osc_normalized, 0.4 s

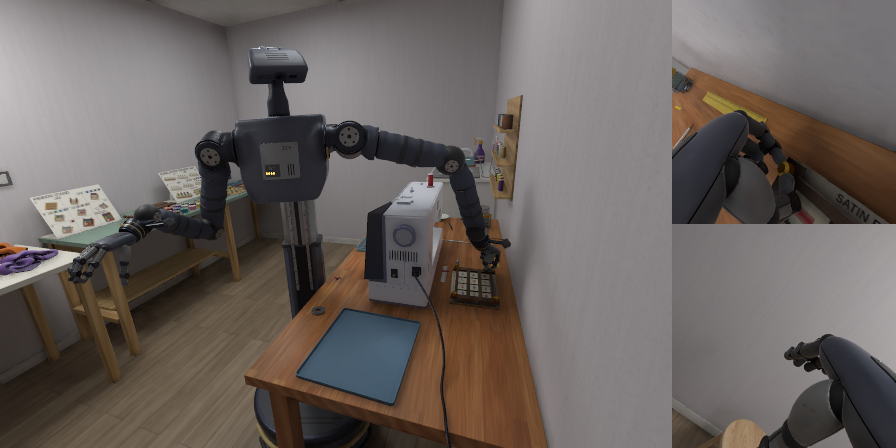R 450 -412 302, 52 -11 -85, 83 -17 53, 96, tips 15 -12 123, 21 106 124, 4 106 125, -13 107 122, -28 104 102. L -45 757 28, -1 0 -100, 66 -75 -1, 4, tips 18 -33 106, 18 -58 107, 7 -45 63, -10 -43 56, -22 -42 51. Base. Camera 1161 228 644, -95 -6 -30, -4 100 -7

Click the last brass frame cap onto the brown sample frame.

[0.000, 0.000, 0.000, 0.000, 0.000, 0.000, -1.00, 0.000, 0.000, 0.000, 0.000, 0.000, 0.000, 0.000, 0.000, 0.000, 0.000, 0.000, 0.000, 0.000, 0.000, 0.000, 0.004, 0.003, 0.036, 0.000, 0.000, 0.000, 1.00, -0.002, -0.009, -0.005, 0.001, 0.007, -0.008, 0.000, 0.000, 0.000, 0.000, 0.000, 0.000, 0.000, 0.000, 0.000, 0.000, 0.000, 0.000]
